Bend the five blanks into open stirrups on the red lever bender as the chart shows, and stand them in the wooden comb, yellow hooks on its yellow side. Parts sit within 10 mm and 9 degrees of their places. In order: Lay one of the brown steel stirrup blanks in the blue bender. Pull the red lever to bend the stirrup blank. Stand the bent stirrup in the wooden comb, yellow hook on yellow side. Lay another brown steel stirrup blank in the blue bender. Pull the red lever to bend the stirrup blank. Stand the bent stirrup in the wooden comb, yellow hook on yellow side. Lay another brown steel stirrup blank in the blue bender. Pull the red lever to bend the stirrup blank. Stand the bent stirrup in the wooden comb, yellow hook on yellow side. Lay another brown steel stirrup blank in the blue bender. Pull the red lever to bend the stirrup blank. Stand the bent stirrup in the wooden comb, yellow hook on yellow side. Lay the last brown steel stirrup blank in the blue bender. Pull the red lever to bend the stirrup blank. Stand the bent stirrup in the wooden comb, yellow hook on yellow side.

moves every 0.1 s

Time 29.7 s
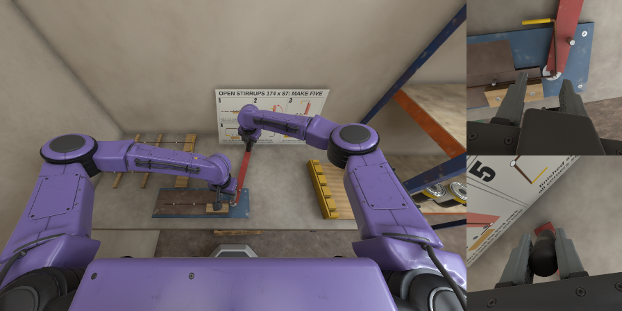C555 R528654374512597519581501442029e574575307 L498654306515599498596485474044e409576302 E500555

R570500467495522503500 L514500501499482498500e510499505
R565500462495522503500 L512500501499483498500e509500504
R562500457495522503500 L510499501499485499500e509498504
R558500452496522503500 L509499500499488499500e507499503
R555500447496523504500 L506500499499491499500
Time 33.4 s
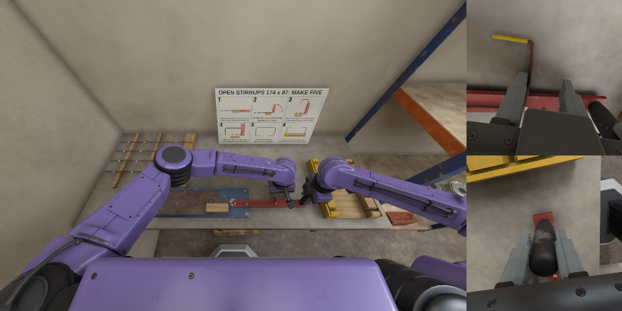C555 R576653302500600500498500400029e635573248 L554666311517598499598483498044e463589303 E500555

L497489500
R500500502 L493477499
R500500512500496499500 L478467499
R499501526500492498500 L461466497e458476513
R497501546500486497500e487487546 L444475496e443478513
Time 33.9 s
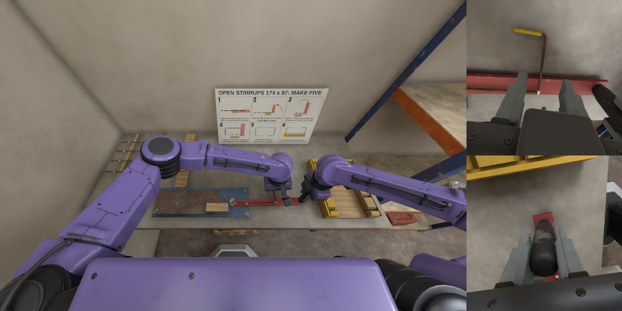C555 R576654305501600499504499400030e634572252 L546657311518598500598482498044e457584307 E500555

R493500563501482496500e479486558 L432485495e432485509
R487500581501479496500e470488568 L425495496e429487504
R479500589501477496500e462488572 L422499500e427489498
R470500589501477496500e456491569 L423501499e428492491
R463500584503477496500e451496565 L427500497e431493486
